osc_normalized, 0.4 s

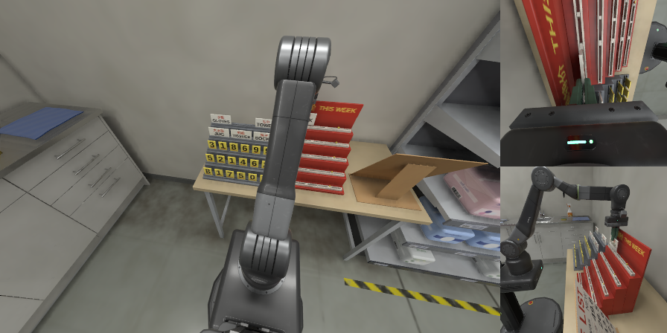R 666 -110 300, 0 0 -100, -100 -1 0, 4. Base. Camera -89 14 702, 67 12 -73, 18 -98 0

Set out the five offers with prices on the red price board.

[-0.002, 0.011, -0.028, 0.000, 0.000, 0.000, 1.00, 0.000, 0.000, 0.000]
